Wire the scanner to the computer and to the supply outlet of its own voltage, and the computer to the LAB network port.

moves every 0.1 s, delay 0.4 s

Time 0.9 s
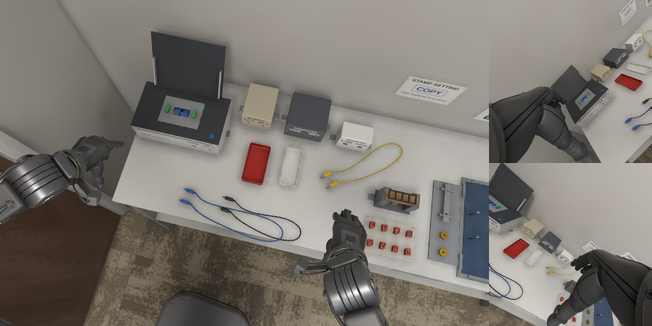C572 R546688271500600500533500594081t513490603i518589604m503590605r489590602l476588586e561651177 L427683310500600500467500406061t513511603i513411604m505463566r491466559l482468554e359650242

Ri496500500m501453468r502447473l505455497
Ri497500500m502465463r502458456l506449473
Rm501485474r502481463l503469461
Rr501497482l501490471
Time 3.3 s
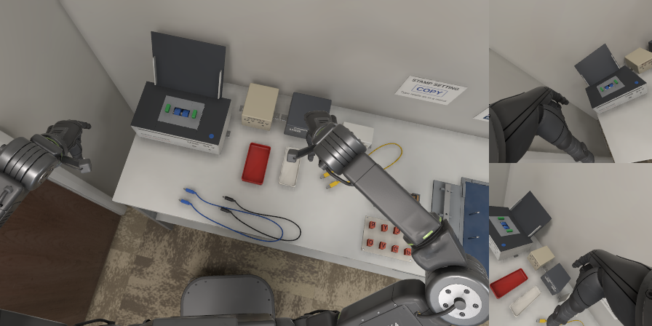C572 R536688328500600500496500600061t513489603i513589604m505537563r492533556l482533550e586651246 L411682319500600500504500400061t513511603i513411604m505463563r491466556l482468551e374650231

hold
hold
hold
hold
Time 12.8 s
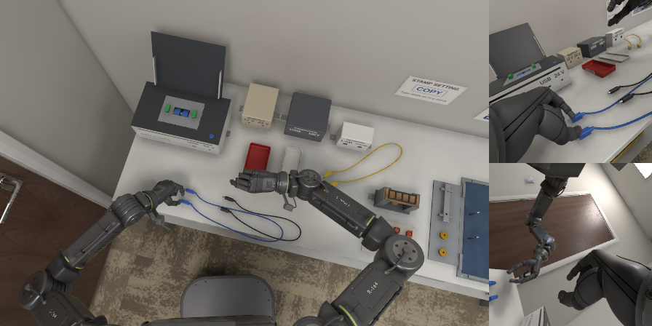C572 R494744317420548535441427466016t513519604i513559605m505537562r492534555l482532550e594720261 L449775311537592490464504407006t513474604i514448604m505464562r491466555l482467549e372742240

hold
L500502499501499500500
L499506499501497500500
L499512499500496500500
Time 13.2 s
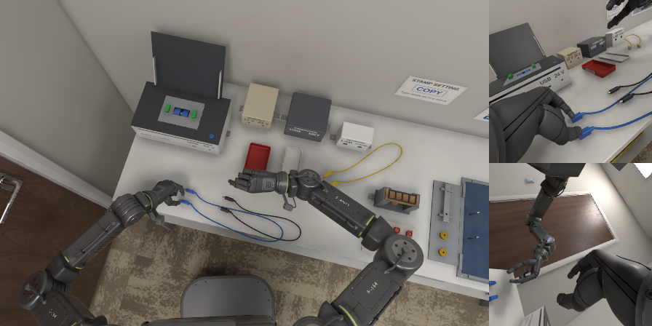C572 R494744317420548535441427466018t513518604i512561605m505537562r492534556l482532550e593720261 L449775311537592490464504407010t512476604i513445605m505464563r492466556l482467550e372742240

L498517499500496500500
L499520499
L499522499
L499520499
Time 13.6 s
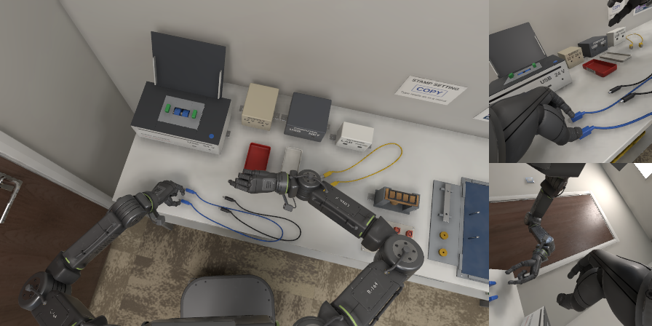C572 R494744317420548535441427466019t513517604i512561605m505537562r492534556l482532550e593720261 L448776311537593491466505406010t512477605i513445606m505464563r492466556l482467550e372743239

L499515499
L500510499
hold
hold
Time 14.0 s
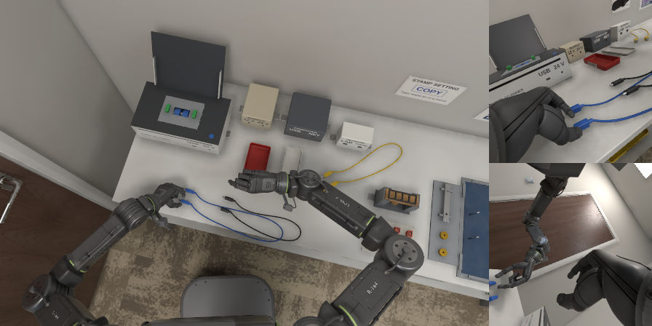C572 R494744317420548535441427466019t513517604i512561605m505537562r492534556l482532550e593720261 L448783311537592492468505405010t512477605i513445606m505464563r492466556l482467550e373745237

hold
Lt500494500i500506500
hold
Lt500494500i500506500
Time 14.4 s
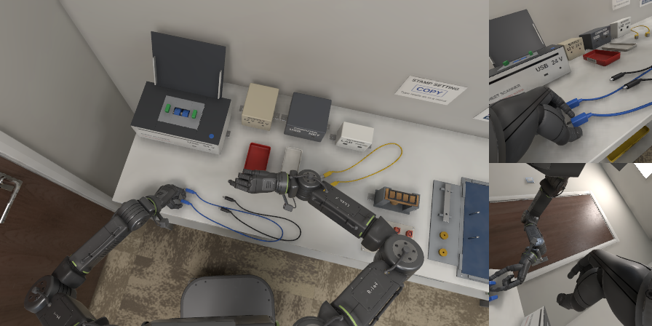C572 R494744317420548535441427466019t513517604i512561605m505537562r492534556l482532550e593720261 L448787311537592492468505405010t512477605i513445606m505464563r492466556l482467550e373747237

Lt500495500i501506500
Lt500495500i501506500
Lt500496498i501505498
Lt501492497i502509496m500500498r500500498l500500498
Lt501487495i502514494m500500497
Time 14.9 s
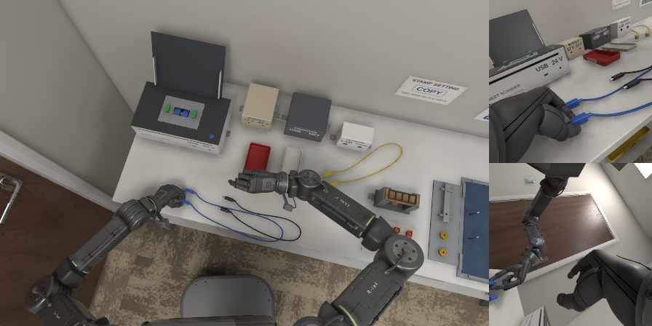C572 R494744317420548535441427466019t513517604i512561605m505537562r492534556l482532550e593720261 L448787311537592492468505405002t513471605i513451606m505464562r492466556l482467550e374747237

Lt502486495r500500497l501500498
Lt502485495m500500497l501499498
Lt502486495r500500498
Lm500500497r500500498l500500498
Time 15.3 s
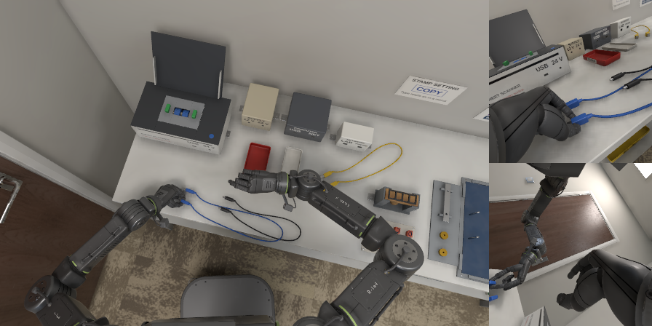C572 R494744317420548535441427466019t513517604i512561605m505537562r492534556l482532550e593720261 L448787311537592492468505405000t513471605i514452606m505463561r492466555l482467549e373747237

Lr500500498l500500498
hold
Lm500500498r500500498l500500498
hold
L501492500t502483493i503517492m500500498r500499498l500499498
L502479500t502482493i503518492m500500498r500499498
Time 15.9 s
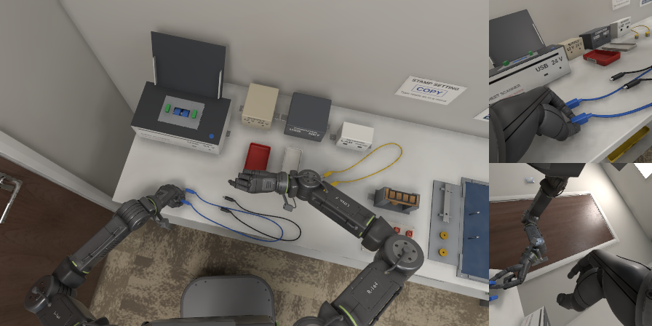C572 R494744317420548535441427466019t513517604i512561605m505537562r492534556l482532550e593720261 L448787311537592492468505405000t513470604i513452606m505463557r492466551l482466545e374747237

L506467502503503498500i502519492
L510459504508509493500t505482493m500499498r500499499
L514459506512514489500
L517463507514517487500t509483493i502518491
L519468508514518487500
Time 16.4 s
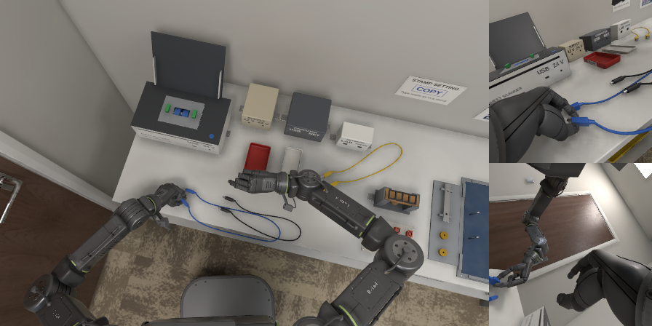C572 R494744317420548535441427466019t513517604i512561605m505537562r492534556l482532550e593720261 L449783312537592492468505405000t510468604i519454605m505463554r492465548l482465543e373746237

L520472509515518486500
L521474510515518486500t504481493i504517493r500499499
L521476510516518486500
L521478511516518486500t500481493
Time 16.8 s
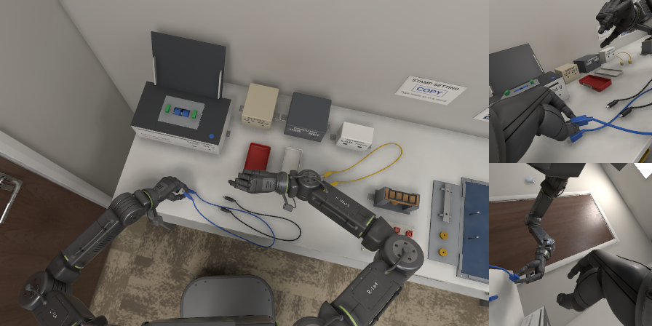C572 R494744317420548535441427466019t513517604i512561605m505537562r492534556l482532550e593720261 L454769314547588498455522414000t512470604i513453605m505462552r492465547l482465543e372743240

L522480510515518486500
R495500498 L524481511515518485500
R487501497 L525482511515518485500
R481503498 L523484511515517487500t501483493i504519492
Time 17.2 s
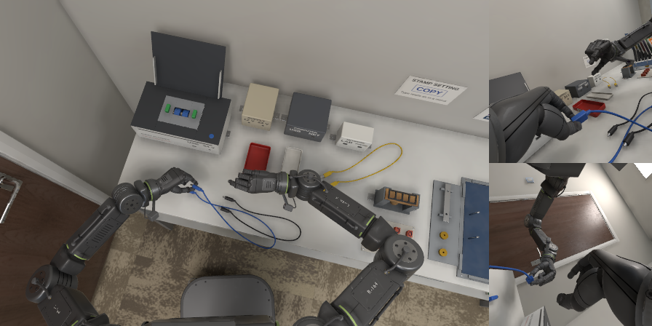C572 R494744317420548535441427466019t513517604i512561605m505537562r492534556l482532550e593720261 L462760318561579501442545432000t516469604i513452606m505462552r492464547l482465543e375743244

R479505501 L519488509512513490500
R483505502 L512492505508509493500
R490504501 L506496502
hold
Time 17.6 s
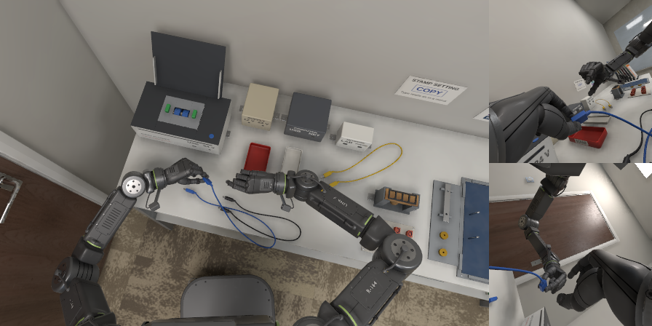C572 R492744317420548535441427466019t513517604i512561605m505537562r492534556l482532550e593721262 L470753322574567499440566455000t515469604i513452606m505462552r492464547l482465543e386751250

L500499499501500500500t500482493
hold
hold
hold
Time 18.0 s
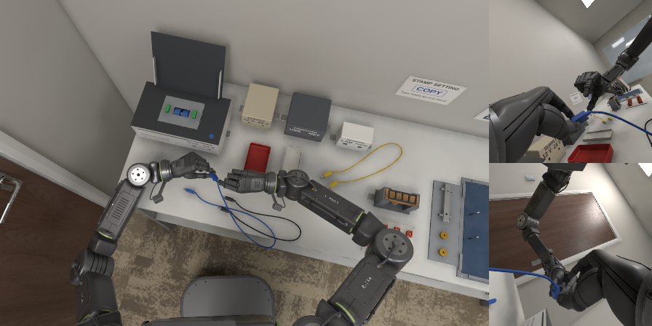C572 R486746318420548535441427466019t513517604i512561605m505537562r492534556l482532550e589723265 L475751325579561497441574468000t515469604i513452606m505462552r492464547l482465543e395754255

R499499499
hold
L500499498
hold
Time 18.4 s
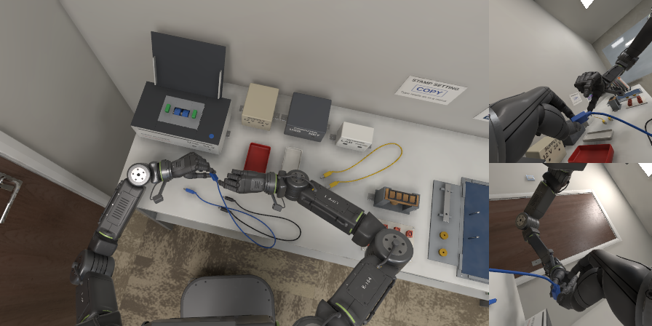C572 R486746317420548535441427466019t513517604i512561605m505537562r492534556l482532550e589723265 L475751325579562497441574468000t514469604i513452606m505462552r492464547l482465543e395754255

R499500500499499500500
R497501502498497500500
R494502504497495500500
R490504506497494500500
R487506506497495499500
R485507505
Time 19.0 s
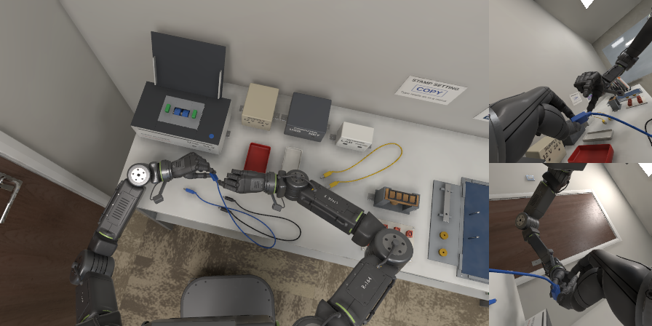C572 R486746317420549534441427466019t513517604i512561605m505537562r492534556l482532550e589723265 L475751325579562498441574468000t514469604i513452606m505462552r492464547l482465543e395754255

R486506504
R489505503500500500500
R493504501 Lt500483493i504519491
R496502500
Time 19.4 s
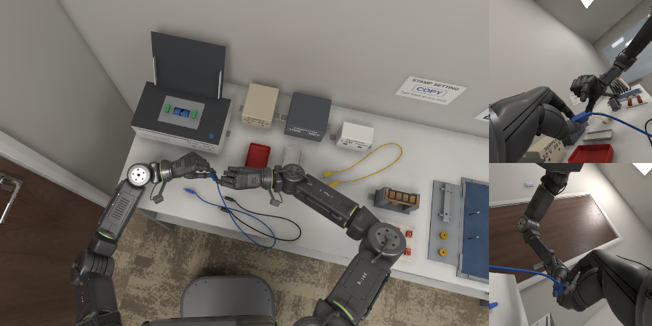C572 R483748320418550527443425465019t513517604i512561605m505537562r492534556l482532550e584724271 L475751325579562498441574468000t514469604i513452606m505462552r492464547l482465543e395754255

hold
hold
R500499499t500506500i500495500
hold
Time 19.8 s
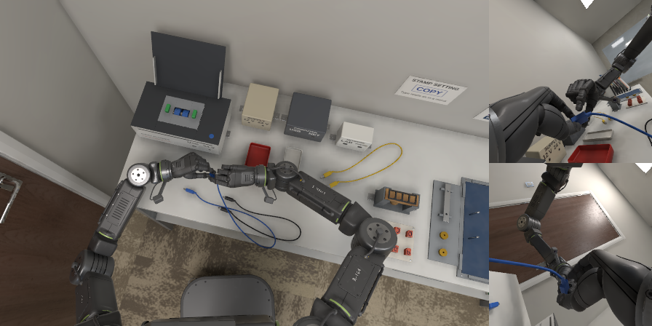C572 R479750321418550526443425465019t513517604i512561605m505537562r492534556l482532550e581725272 L475751325579562498441574468000t513469604i513452606m505462552r492464547l482465543e395754255

Ri500495500 Lt504481493i503517492
Rt500505500i500495500
Ri501495500
Rt500504500i501495500
